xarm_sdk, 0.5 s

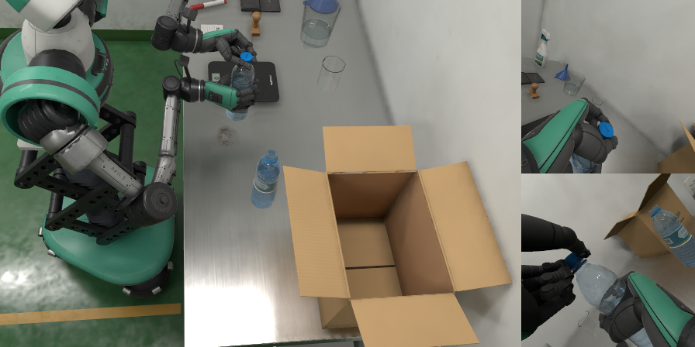R 495 13 171, 81 58 -7, 58 -81 6, 14, tips 15 29 120, 19 62 122, 5 55 119, -12 64 120, -28 70 108. L 477 -18 270, 73 -55 -41, -61 -79 -1, 5, tips 17 -33 122, 17 -58 123, 6 -49 64, -10 -42 56, -22 -42 51. Camera 341 -859 1126, 13 51 -85, 99 -9 10
right.set_servo_cartesian([494.5, 13.2, 171.5, 142.4, -84.8, 73.3])
right.set_gripper_position(127)
right.move_thumb(15.4, 29.1, 120.2)
right.move_index(18.7, 61.5, 121.6)
right.move_middle(5.0, 55.3, 119.4)
right.move_ring(-12.3, 63.8, 120.5)
right.move_little(-28.1, 70.5, 108.1)
left.set_servo_cartesian([476.9, -18.5, 269.9, -178.4, -65.6, -38.8])
left.set_gripper_position(45)
left.move_thumb(17.3, -33.4, 122.4)
left.move_index(16.6, -58.5, 123.1)
left.move_middle(6.0, -48.5, 63.8)
left.move_ring(-10.0, -42.5, 56.0)
left.move_little(-21.8, -42.0, 51.2)

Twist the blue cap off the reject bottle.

right.set_servo_cartesian([494.3, 14.4, 172.3, 141.9, -85.1, 73.8])
right.set_gripper_position(0)
right.move_thumb(19.6, 71.1, 100.2)
right.move_index(19.9, 41.7, 115.4)
right.move_middle(5.0, 55.4, 119.4)
right.move_ring(-12.4, 63.6, 120.4)
right.move_little(-27.6, 66.7, 108.0)
left.set_servo_cartesian([467.4, -11.7, 271.9, -178.9, -65.4, -38.3])
left.set_gripper_position(237)
left.move_thumb(16.1, -15.7, 123.2)
left.move_index(15.7, -78.2, 124.8)
left.move_middle(6.0, -45.3, 68.7)
left.move_ring(-10.0, -41.5, 60.0)
left.move_little(-21.8, -41.0, 53.2)
